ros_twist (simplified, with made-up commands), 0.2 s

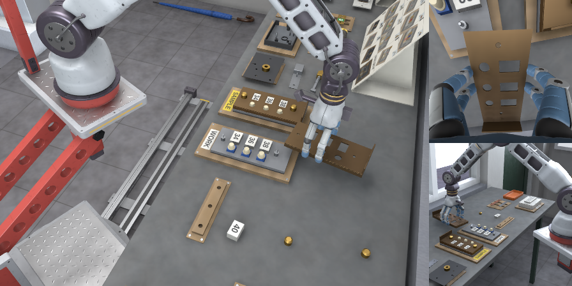R 597 -539 70, 1 -1 -100, 97 25 1, 88, tips 18 -53 147, 18 51 147, -18 51 147, -18 -53 147. Base. Camera -115 -864 830, 49 49 -72, 71 -70 1

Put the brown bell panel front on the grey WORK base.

twist: {linear: {x: -0.150, y: 0.197, z: 0.024}, angular: {x: 0.02, y: 0.02, z: 0.22}}
gripper: {position: 0.073}
thumb: {thumb_x: 0.000, thumb_y: 0.000, thumb_z: 0.000}
index: {index_x: 0.000, index_y: 0.000, index_z: 0.000}
middle: {middle_x: 0.000, middle_y: 0.000, middle_z: 0.000}
ring: {ring_x: 0.000, ring_y: 0.000, ring_z: 0.000}
cmd_vel: {linear: {x: 0.000, y: 0.000}, angular: {z: 0.00}}
